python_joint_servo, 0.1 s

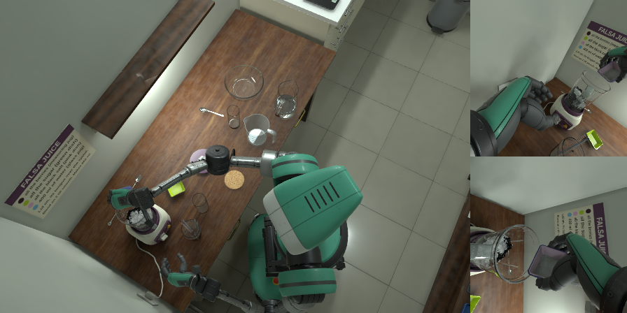R joints 91 16 -57 61 30 -87 6, 701 -163 370, 13 -51 -85, 97 26 0, 65, tips 15 5 124, 21 87 126, 4 84 125, -12 82 121, -28 83 109. L joints 23 16 -10 127 30 -74 68, 527 78 303, 29 -79 -54, -94 -34 0, 38, tips 15 -20 124, 21 -73 126, 4 -74 126, -13 -74 122, -28 -76 110. Torso joints 268. Base. Camera 237 266 1794, 1 -37 -93, -100 6 -4
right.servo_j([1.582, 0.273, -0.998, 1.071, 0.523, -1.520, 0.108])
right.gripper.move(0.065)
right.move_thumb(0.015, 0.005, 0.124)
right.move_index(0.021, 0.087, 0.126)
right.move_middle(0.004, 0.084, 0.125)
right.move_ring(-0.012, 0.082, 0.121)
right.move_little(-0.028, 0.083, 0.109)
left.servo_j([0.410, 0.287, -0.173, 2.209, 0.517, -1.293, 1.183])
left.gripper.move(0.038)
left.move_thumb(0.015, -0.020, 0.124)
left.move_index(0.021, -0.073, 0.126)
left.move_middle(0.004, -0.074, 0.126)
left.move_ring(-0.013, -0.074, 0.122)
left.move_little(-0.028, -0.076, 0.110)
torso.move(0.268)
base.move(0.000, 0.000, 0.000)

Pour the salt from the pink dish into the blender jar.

right.servo_j([1.586, 0.255, -1.070, 1.094, 0.442, -1.538, 0.110])
right.gripper.move(0.051)
right.move_thumb(0.015, 0.023, 0.124)
right.move_index(0.021, 0.076, 0.126)
right.move_middle(0.005, 0.076, 0.124)
right.move_ring(-0.012, 0.078, 0.122)
left.move_ring(-0.012, -0.074, 0.121)
